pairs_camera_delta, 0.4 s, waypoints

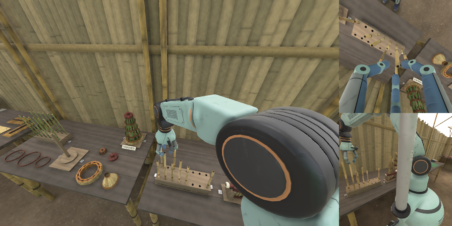R -19 195 591, 0 83 56, -98 -11 16, 32, tips 0 -24 147, 21 12 147, -21 12 147. Base. Head 11 34. Camera 854, 0 -83 -56

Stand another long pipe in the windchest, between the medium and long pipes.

position x=-6 y=+4 z=+4 rotation rx=+0.2 ry=-0.2 rz=+0.3 grip=+1 thumb thumb_x=+0 thumb_y=+0 thumb_z=+0 index index_x=+0 index_y=+0 index_z=+0 middle middle_x=+1 middle_y=+0 middle_z=+0 | base forward=+0 left=+0 turn_left=+0.0
